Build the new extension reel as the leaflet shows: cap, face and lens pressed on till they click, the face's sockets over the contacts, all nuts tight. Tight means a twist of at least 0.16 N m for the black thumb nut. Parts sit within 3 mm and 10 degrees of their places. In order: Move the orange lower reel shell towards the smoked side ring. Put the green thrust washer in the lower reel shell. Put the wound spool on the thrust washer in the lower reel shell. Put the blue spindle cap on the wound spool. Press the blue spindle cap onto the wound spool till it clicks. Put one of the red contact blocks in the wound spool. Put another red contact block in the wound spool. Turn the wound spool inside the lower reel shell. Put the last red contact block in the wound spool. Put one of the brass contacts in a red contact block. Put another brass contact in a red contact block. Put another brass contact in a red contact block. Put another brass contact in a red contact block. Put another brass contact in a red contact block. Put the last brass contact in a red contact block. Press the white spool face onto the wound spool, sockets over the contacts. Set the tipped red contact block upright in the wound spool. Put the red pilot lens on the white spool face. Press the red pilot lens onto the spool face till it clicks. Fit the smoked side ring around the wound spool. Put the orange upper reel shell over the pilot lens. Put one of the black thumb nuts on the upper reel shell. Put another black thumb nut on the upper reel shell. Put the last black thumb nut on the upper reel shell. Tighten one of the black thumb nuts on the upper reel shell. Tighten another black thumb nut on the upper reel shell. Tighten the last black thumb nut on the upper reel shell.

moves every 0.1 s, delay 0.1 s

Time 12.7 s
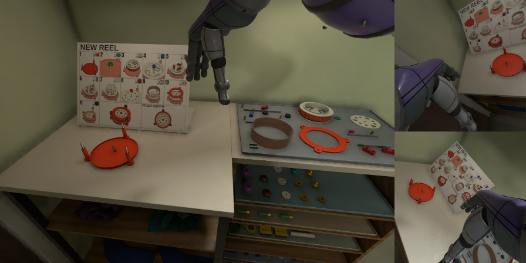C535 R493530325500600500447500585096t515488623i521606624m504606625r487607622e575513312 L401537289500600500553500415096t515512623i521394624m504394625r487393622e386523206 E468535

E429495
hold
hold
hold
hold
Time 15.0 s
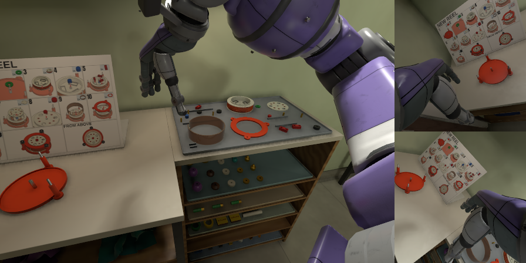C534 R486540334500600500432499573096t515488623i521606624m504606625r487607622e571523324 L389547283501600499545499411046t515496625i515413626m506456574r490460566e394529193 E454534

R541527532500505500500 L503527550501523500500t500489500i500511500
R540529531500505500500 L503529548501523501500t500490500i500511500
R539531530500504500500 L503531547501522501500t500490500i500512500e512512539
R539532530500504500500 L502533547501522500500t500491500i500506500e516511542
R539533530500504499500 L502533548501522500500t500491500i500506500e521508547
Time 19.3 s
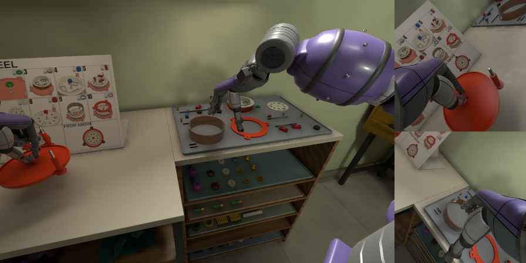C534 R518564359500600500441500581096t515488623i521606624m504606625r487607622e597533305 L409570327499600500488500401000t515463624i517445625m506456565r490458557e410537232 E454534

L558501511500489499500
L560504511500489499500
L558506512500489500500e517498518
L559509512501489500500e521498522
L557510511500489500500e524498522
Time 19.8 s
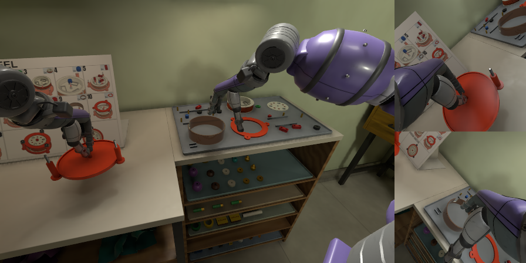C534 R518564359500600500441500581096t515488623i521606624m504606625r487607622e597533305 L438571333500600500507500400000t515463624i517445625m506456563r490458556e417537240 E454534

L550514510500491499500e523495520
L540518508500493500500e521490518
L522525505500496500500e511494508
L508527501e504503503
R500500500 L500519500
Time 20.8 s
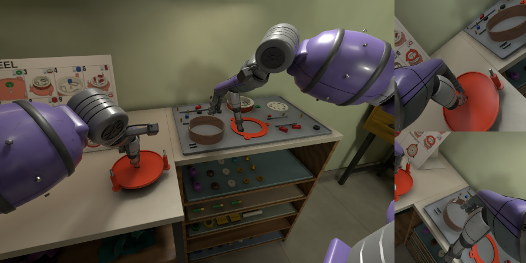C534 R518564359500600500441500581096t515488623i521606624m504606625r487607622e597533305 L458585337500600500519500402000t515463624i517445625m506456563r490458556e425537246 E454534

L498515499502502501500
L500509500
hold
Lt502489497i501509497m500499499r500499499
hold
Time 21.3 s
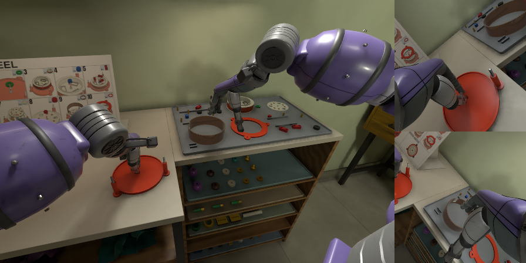C534 R518564359500600500441500581096t515488623i521606624m504606625r487607622e597533305 L457590337499600502517503401000t515463624i517445625m506456563r490457556e424540246 E454534

hold
Lt501493497i501508497
L500500500t501498499i501503499
Lt500501500i500499500
Lt500501500
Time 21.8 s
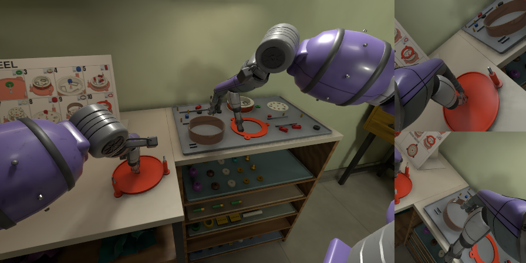C534 R518564359500600500441500581096t515488623i521606624m504606625r487607622e597533305 L457590337499600503517503401000t515463624i516443625m506455562r490457555e424540246 E454534

Lt500502500i500498500
Lt500502500i500498500
Lt500505500i499494500m500500502r500501502
Lt500505500m500502504r500502506
Li499496500m500501508r500503506
Lm500501504r500502506
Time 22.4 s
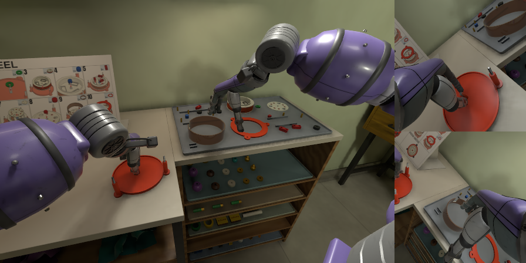C534 R518564359500600500441500581096t515488623i521606624m504606625r487607622e597533305 L457590337499600502517503401007t515469624i515437625m507456565r490458559e424540246 E454534

L500499500m500500502r500501505
L500492500m500500502
L500481500
L500465500m500500502r500500501
L500455500t500501500m500500502e500474501
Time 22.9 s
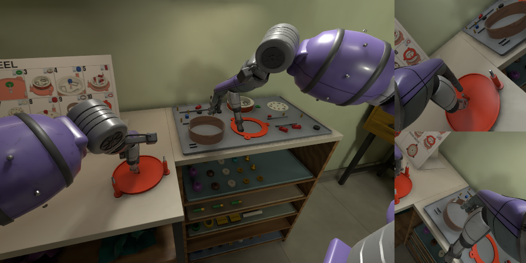C534 R518564359500600500441500581096t515488623i521606624m504606625r487607622e597533305 L457585337499600503517503401009t515470624i515436625m507457570r490460565e424536246 E454534

L500466500m500500502
L500487499m500500502
L500499500m500500502
hold
hold
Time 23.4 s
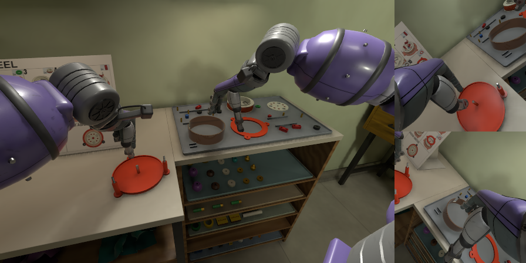C534 R518564359500600500441500581096t515488623i521606624m504606625r487607622e597533305 L457574337499600502517503401009t515471624i515436625m507457573r490460566e424531246 E454534

L500501500
R500501500e500497500 Le500499499
Re501494499 Le501497499
L500501500
Re501490499 Le501495499
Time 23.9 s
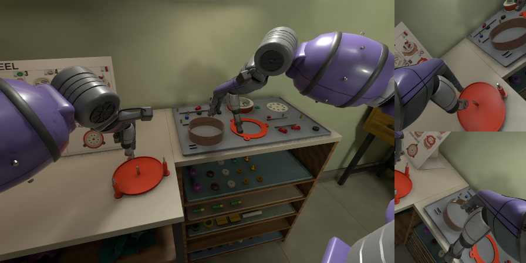C534 R518567359500600500441500581096t515488623i521606624m504606625r487607622e597534305 L457576337499600503517503401009t515471624i515436625m507457574r490460566e424532246 E454534

Re502487498 Le502493499
Re502484498 Le503491498
R500501500e502484498 Le503492498
Re501483499 Le503492498
Re501482499 Le503491498
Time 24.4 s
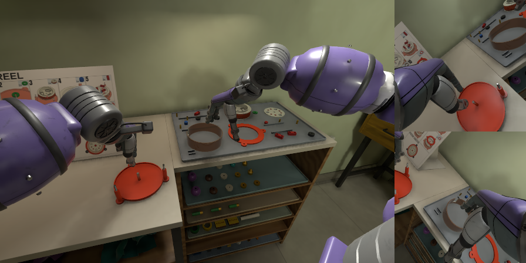C534 R516575360500600500441500581096t515488623i521606624m504606625r487607622e597534305 L456585338499600502517502401009t515471624i515436625m507457574r490460566e424536246 E454534

Re501480499 Le504490498
Re501479500 Le504489498
Re500479500 L500501500e505489498
Re500479500 Le505489498
Re500479501 Le506489498
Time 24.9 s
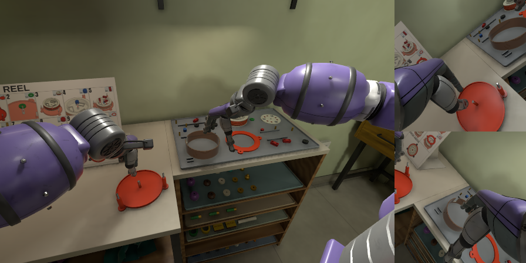C534 R514586362500600500441500581096t515488623i521606624m504606625r487607622e595535307 L454596340499600502517502401009t515471624i515436625m507457574r490460566e424542247 E454534

Re499478502 Le507489498
Re498476502 Le508487498
Re498476503 Le509487498
Re498479503 Le509488498
Re497481503 Le509490498
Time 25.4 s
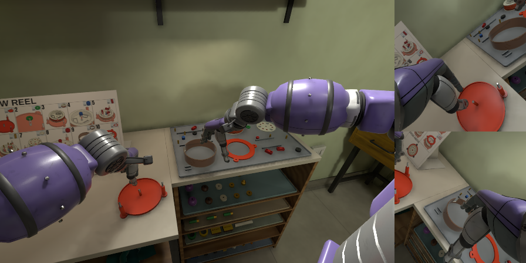C534 R512599365500600500441500581096t515488623i521606624m504606625r487607622e592536310 L451609343499600502517502401009t515471624i515436625m507457574r490460566e426548249 E454534

Re497482503 L500499500e509490498
Re497484503 Le508491498
R500499500e497486502 Le508491499
Re498489502 Le507494499
R500498500e498491501 L500498500e506495499
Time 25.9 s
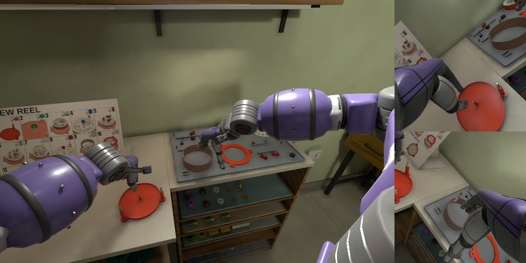C534 R510607367500600500441500581096t515488623i521606624m504606625r487607622e588537314 L449617345499600502517503401009t515471624i515436625m507457574r490460566e428552250 E454534

R500499500e499494501 Le504496499
Re500497500
R500499500
hold
hold
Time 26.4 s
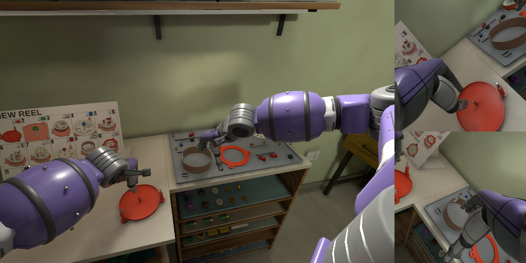C534 R509609367500600500441500581096t515488623i521606624m504606625r487607622e587537315 L449619345499600502517502401009t515471624i515436625m507457574r490460566e429553251 E454534

hold
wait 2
B501497500
B502492499
B503488499
B504484499
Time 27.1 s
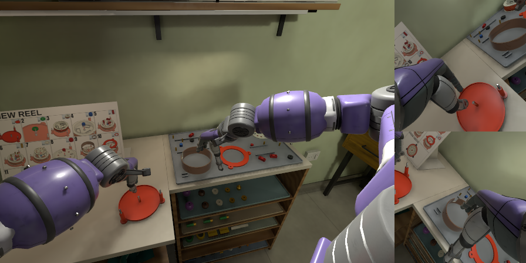C534 R509608367500600500441500581096t515488623i521606624m504606625r487607622e588537316 L449618346499600503517503401009t515471624i515436625m507457574r490460566e429553252 E454534

B506481499
B507477498
B508474498
B508471498
B509469498
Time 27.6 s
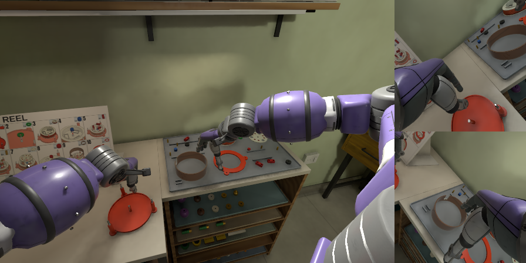C534 R509608367500600500441500581096t515488623i521606624m504606625r487607622e588537316 L449618345499600503517503401009t515471624i515436625m507457574r490460566e429553252 E454534

B509466498
R500500500 B510464497
B511461497
B511461497
B511460497
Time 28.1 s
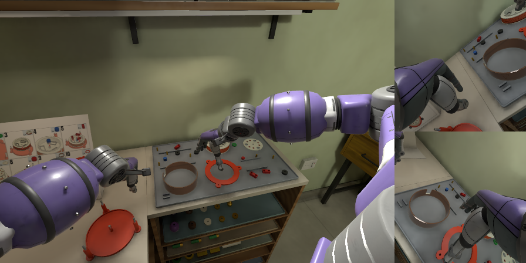C534 R509609367500600500441500581096t515488623i521606624m504606625r487607622e588537316 L448618345499600502517503401009t515471624i515436625m507457574r490460566e429553252 E454534

B512459497
B512459497
B512459497
B512459497
B511460497
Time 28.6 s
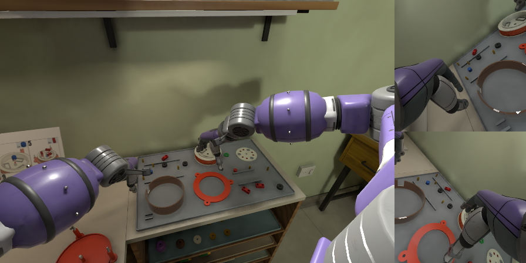C534 R509609367500600500441500581096t515488623i521606624m504606625r487607622e588537316 L449618345499600502517503401009t515471624i515436625m507457574r490460566e430553253 E454534

B510462497
B510463498
B510467498
B509468498
B508471498
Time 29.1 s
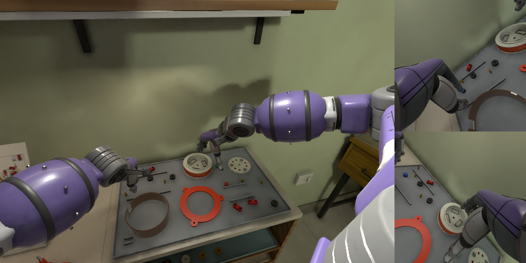C534 R509609367500600500441500581096t515488623i521606624m504606625r487607622e588537316 L448618345499600502517503401009t515471624i515436625m507457574r490460566e429553252 E454534

B507474498
B507478498
B506482498
B504485499
B503489500
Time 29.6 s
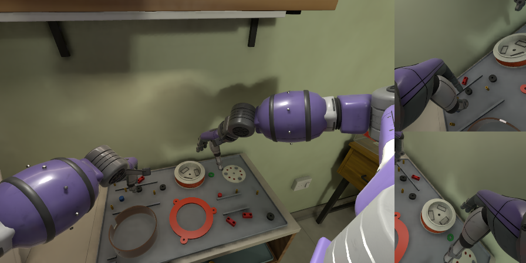C534 R509609367500600500441500581096t515488623i521606624m504606625r487607622e588537315 L448618345499600502517502401009t515471624i515436625m507457574r490460566e429553251 E454534

B502493500
hold
hold
hold
hold
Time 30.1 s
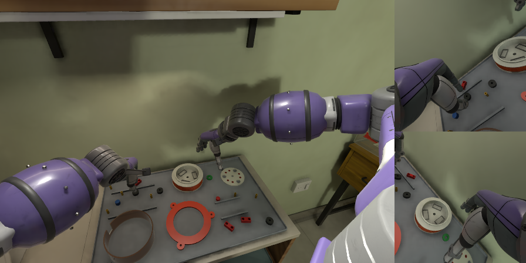C534 R509609367500600500441500581096t515488623i521606624m504606625r487607622e587537314 L449618345499600502517503401009t515471624i515436625m507457574r490460566e429553251 E454534

hold
E502502
E513518
E531547
E550577
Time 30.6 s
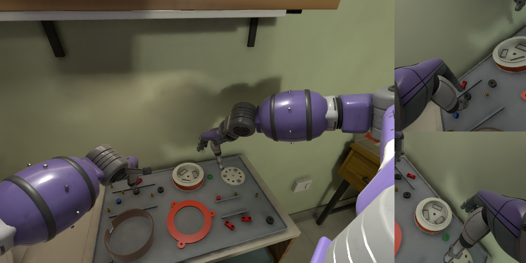C536 R512608367500600500443500582096t515488623i521606624m504606625r487607622e589536313 L451618347499600503515503401009t515471624i515436625m507457574r490460566e429552253 E455536

E560593
E556586
E539559
hold
hold
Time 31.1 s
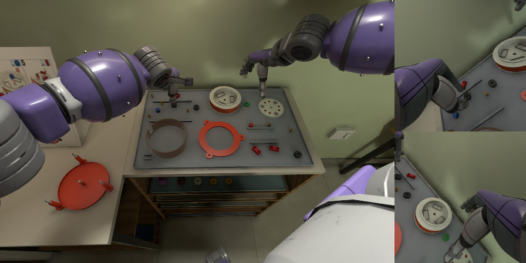C559 R548599365500600500465500594096t515488623i521606624m504606625r487607622e609527292 L484608360500600503489503401009t515471624i515436625m507457574r490460566e439543275 E470558

hold
hold
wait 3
R499500499499501501500
R497500498498502503500
R495501496497505507500
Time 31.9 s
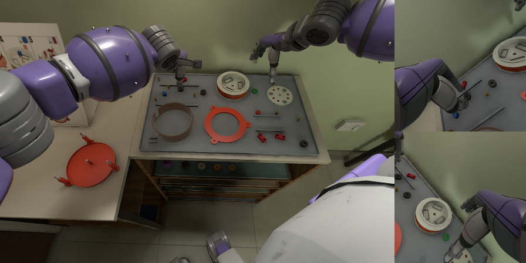C560 R550598364499600499468501595096t515488623i521606624m504606625r487607622e610526291 L486608361500600503488503401009t515471624i515436625m507457574r490460566e439543276 E471560

R492501494495508511500
R489501491492511514500
R486499490490514517500
R484498489488518521500
R483496489485521524500
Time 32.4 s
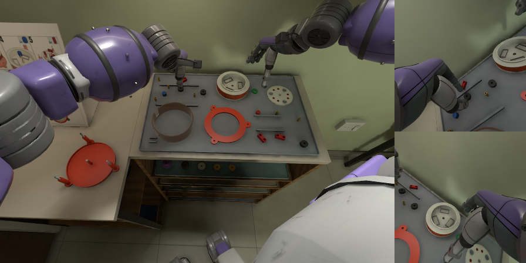C560 R544598360475596489485507599096t515488623i521606624m504606625r487607622e611526290 L486608361500600503488503401009t515471624i515436625m507457574r490460566e439543276 E471560

R482493489483523526500
R482490491481526528500e503495496 Le500500500
R482487492478530531500e503494495
R484486494475533532500e504495495
R486481499473536534500e503495495 Le500499500
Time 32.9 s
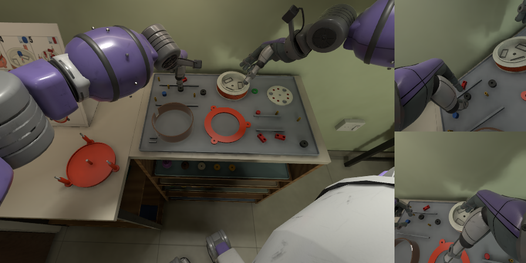C560 R533592354426566485518541589096t515488623i521606624m504606625r487607622e612525287 L486608361500600503488503401009t515471624i515436625m507457574r490460566e439543276 E471560

R490481502470537534500e503495494
R495481506467539536500e502493495 Le499501500
R499480510466541536500e501492496
R504483512463542536500e502490495
R509485513462543537500e501490496
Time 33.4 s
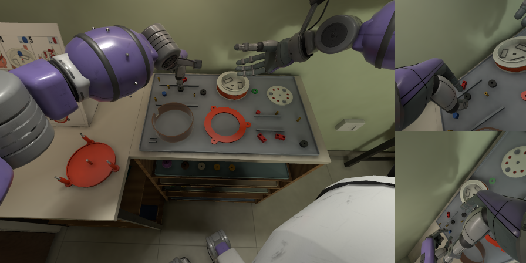C560 R528580359404511526519593533096t515488623i521606624m504606625r487607622e613521285 L486608361500600503488503401009t515471624i515436625m507457574r490460566e439543276 E471560

R513489514461544537500e500489498
R517493514460545538500e500489498
R520497513460545538500
R521504510460544537500
R521506507461544537500
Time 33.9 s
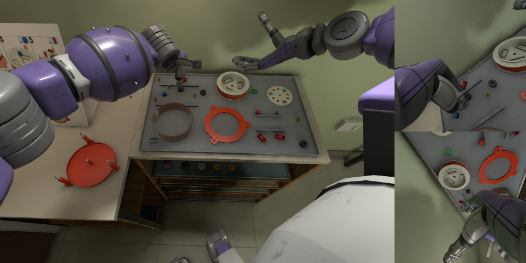C560 R538576368450501587454585473096t515488623i521606624m504606625r487607622e613515284 L486608361500600503488503401009t515471624i515436625m507457574r490460566e439543276 E471560

R521509504462545537500
R520511500463544536500
R518514496465543534500e496487503
R515514494467543533500e494487506
R512515491470542531500e494488506
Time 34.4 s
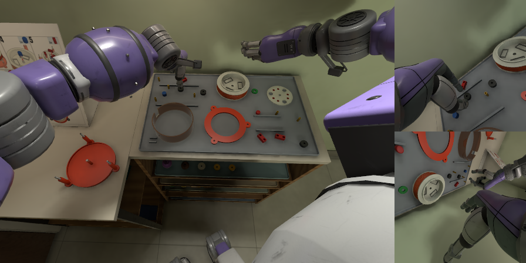C560 R551583368509550586402521497096t515488623i521606624m504606625r487607622e611509285 L486608361500600503488503401009t515471624i515436625m507457574r490460566e439543276 E471560

R510513490473540529500e495490505
R508514489475538526500e494491506
R506512489477537524500e494491506
R504513487478536522500e494492507
R503510488482533519500e495493506
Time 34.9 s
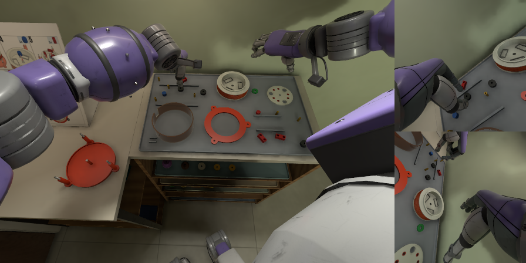C560 R556592361520589540422490562096t515488623i521606624m504606625r487607622e608504288 L486608361500600503488503401009t515471624i515436625m507457574r490460566e439542276 E471560

R503510488484530517500e494494506
R502510489486527514500e494495506
R501507491488524511500e496496505
R501506492490521509500e497497504
R501505493492516507500e497498503
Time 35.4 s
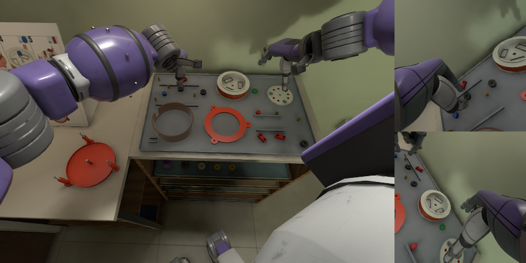C560 R556597355507599508464495593096t515488623i521606624m504606625r487607622e606502291 L486608361500600503488503401009t515471624i515436625m507457574r490460566e439542276 E471560

R500505494494512505500e497498503
R500502496497508504500e498498502
R500501498498504502500e499499501
hold
hold
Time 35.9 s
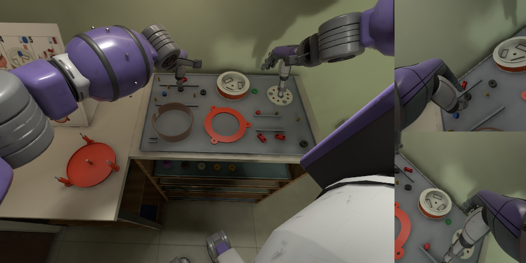C560 R556599352500600500480500598096t515488623i521606624m504606625r487607622e605501292 L486608361500600503488503401009t515471624i515436625m507457574r490460566e439543276 E471560

hold
hold
hold
Ri499500500m500487500r500495501
Ri497500500m500461491r500472499
Ri495500500m501444468r501440477
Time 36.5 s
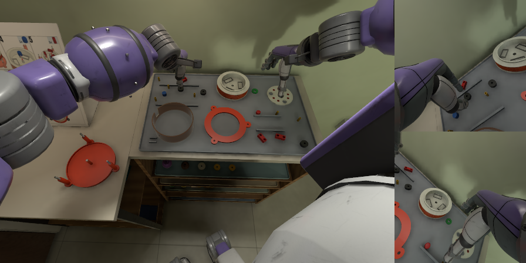C560 R556598352500600500480500598096t515488623i520606624m504597625r487603622e605501292 L486608361500600503488503401009t515471624i515436625m507457574r490460566e439542276 E471560

Ri495500500m502456454r502443452
Rm502479462r506470449
Rm501495481r502493473
Rr500498492
Rm500500498r500500496
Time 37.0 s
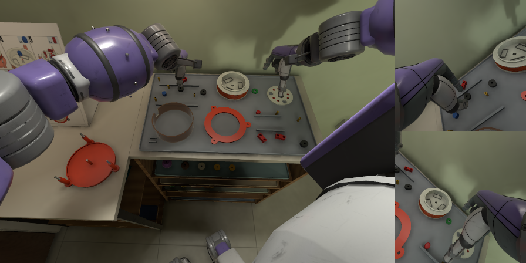C560 R556598352500600500480500598072t515488623i515605624m506543576r490540570e605501292 L486608361500600503488503401009t515471624i515436625m507457574r490460566e439542276 E471560

hold
Rt500501500i500496501
R499502506500507500500t500506502i500488502 L488495492500496500500e484504494
R498505513501516500500t500511501i500483497 L471489480500490500500e464510485
R497511519501523500500t500514500i500487494 L454487471500485500500e451510477
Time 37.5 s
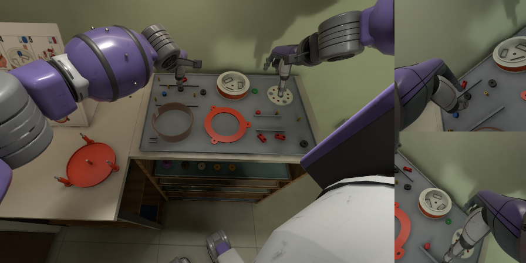C560 R556599354500600500486500599064t515491624i515596625m506544574r490540566e606506293 L483606359500600503491503400009t515471624i515436625m507457574r490460566e432544273 E471560

R498518523501526500500t500511497i500489487 L447490466499483500500e450506474
R500527523500528500500t500509493i501489486 L446492465499482500500e453501473
R501535521500528499500t500511486i501489490e488604497 L446494464499481500500e456499471
R499537518500526499500t500510486i501491496 L446493465499481500500e460497470
R496538517501522499500t501511489i501498499 L444493464499481500500e463496467
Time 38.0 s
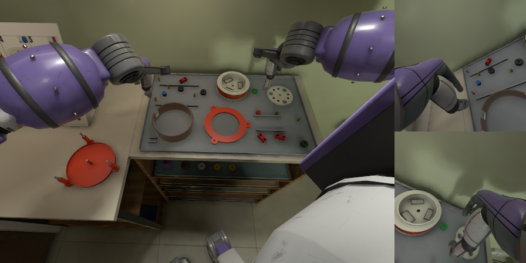C560 R556611364499600500532500595032t516512614i516575608m506544574r490540566e603548293 L457601341499600503522503402009t515471624i515436625m507457574r490460566e409545259 E471560

R497529512501515499500t500504498i500498499 L444494463499481500500e466495466
R498514506t500508499i501490497m500500498r500500498 L445494463499481500500e469494464
Rt500502499i500498500m500500499r499500500 L445495463498481500500e471495463
Rt501504497i501497499 L446495464498482500500e474495463
Rt500500499i499504501m500500501r500500501 L445498463499481500500e476495461
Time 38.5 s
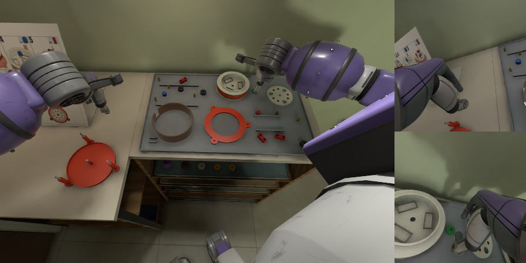C560 R555621368500600500548500588019t516522607i517568607m506544573r490540565e597559294 L429598323499600502552502415009t515471624i515436625m507457574r490460566e393543240 E471560

Rt500501500 L446499464499481500500e480494461
L445500464499481500500e483494460
R500500500 L445500464499481500500e485494460
L445500464499481500500e487493460
L446500464499482500500e490493462
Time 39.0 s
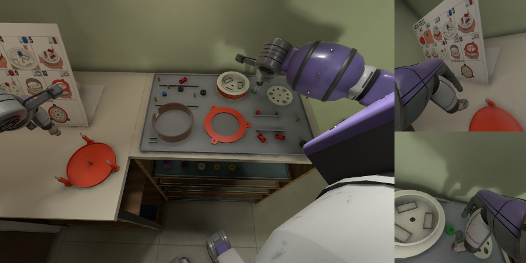C560 R555621368500600501548499588019t516523606i517571607m506544574r490540566e597559294 L401598305499600501577501437009t515471624i515436625m507457574r490460566e384540220 E471560

L445500464500482500500e492492463
L445501463500481500500e494492465
L446500464500481500500
L445499464499481500500
L461500475499487500500
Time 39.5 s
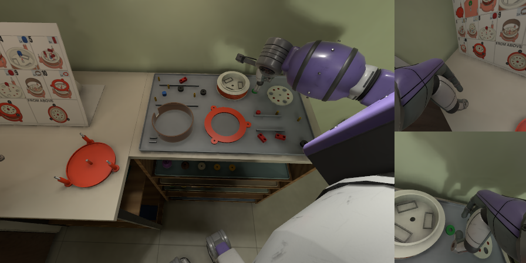C560 R555620368500600501548499588019t516523606i517571607m506544574r490540566e597559294 L373598286500600500594500465009t515471624i515436625m507457574r490460566e382536202 E471560

L482500489500494500500
hold
L501500500
hold
R499509500
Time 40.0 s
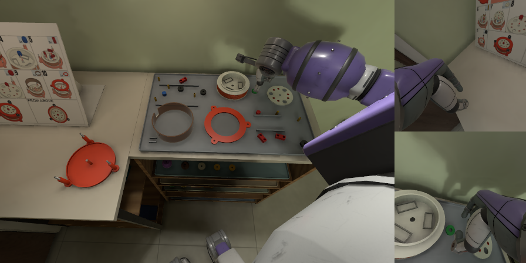C560 R555620368500600501548499588019t516523606i517571607m506544574r490540566e597559294 L366598281500600500596500473009t515471624i515436625m507457574r490460566e382536200 E471560

R497522500
R497528500499501500500
R498523500
R500513500
hold
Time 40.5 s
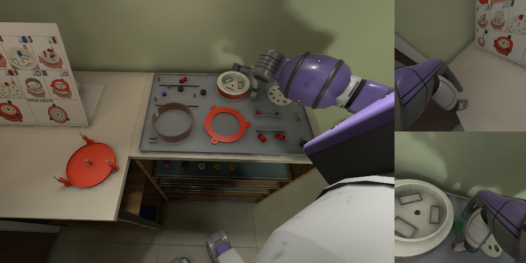C560 R554630368500600500548500587019t516523606i517571607m506544574r490540566e594565293 L366598281500600500596500473009t515471624i515436625m507457574r490460566e382536200 E471560

hold
hold
Rt501504500i500496500
Rt501505500i501495500
hold
Ri500495500
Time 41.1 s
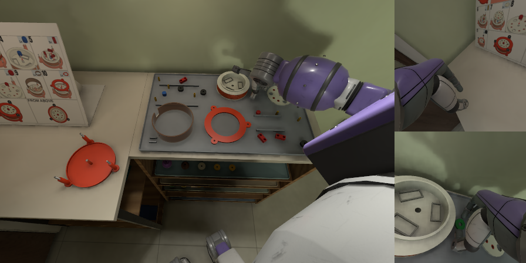C560 R554631368500600500548500587013t517527606i517567607m506544574r490540566e594565293 L366598281500600500596500473009t515471624i515436625m507457574r490460566e382536200 E471560

Rt500501500i500495500
Rt500502500
Rt500503500
R500501500t500501500
Rt500501499i500497499m500500499r500500499
R500501500t501502498i501496498m500500497r500500497
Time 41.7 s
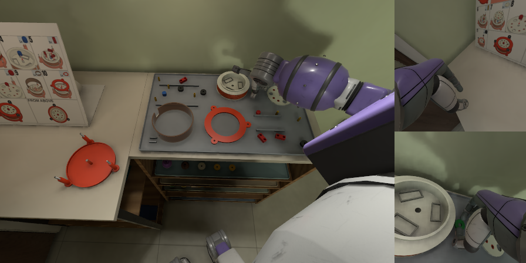C560 R554631368500600500548500587009t517529607i518562608m506543574r490540566e594565293 L366598281500600500596500473009t515471624i515436625m507457574r490460566e382536200 E471560

Rt501504498i501495498m500500497
Rm500500497r500500497
Rm500500497r500500497
R500499500m500500497
R500498500t500503498m500500497r500500497
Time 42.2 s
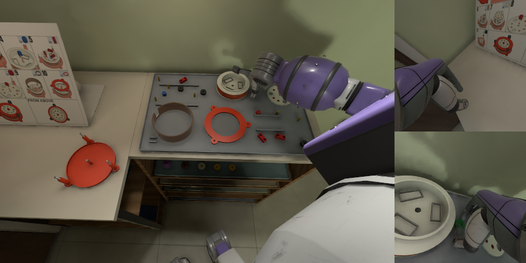C560 R554631368500600500548500588008t518530607i518563608m506544568r490540561e594565293 L366598281500600500596500473009t515471624i515436625m507457574r490460566e382536200 E471560

R500495501
R498487500m500500497r500501498
R493468497
R485457492501497500500
R473468486500488500500m500501499r500501499
